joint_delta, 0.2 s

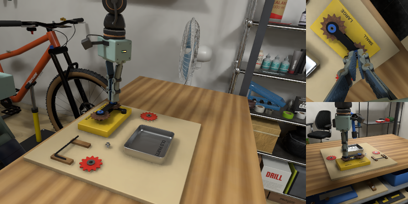R joints -12 28 10 95 -6 57 -39, 514 174 91, 1 0 -100, -89 45 0, 6. Torso joints 324. Base. Camera 825 -412 372, -26 88 -41, 94 33 10

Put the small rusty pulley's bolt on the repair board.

R545509562496464508248494 B500500500
